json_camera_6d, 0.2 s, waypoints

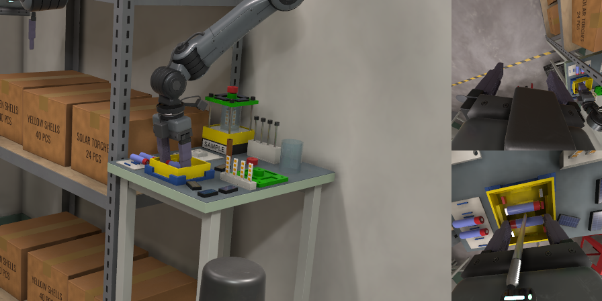R -127 28 1899, 6 93 37, 70 23 -68, 69. L -551 -274 1925, -8 96 25, 97 1 25, 94. Base. Camera 1339, 8 -96 -25
{"right": {"position": [-0.127, 0.028, 1.899], "rotation": [0.715, -0.295, 0.634, 0.697, 0.229, -0.680], "gripper": 0.069}, "left": {"position": [-0.551, -0.274, 1.925], "rotation": [-0.236, -0.265, 0.935, 0.969, 0.011, 0.248], "gripper": 0.094}, "base": [0.000, 0.000, 0.000]}

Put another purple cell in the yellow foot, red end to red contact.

{"right": {"position": [-0.127, 0.023, 1.897], "rotation": [0.715, -0.298, 0.633, 0.697, 0.230, -0.679], "gripper": 0.065}, "left": {"position": [-0.551, -0.274, 1.925], "rotation": [-0.236, -0.265, 0.935, 0.969, 0.011, 0.248], "gripper": 0.094}, "base": [0.000, 0.000, 0.000]}
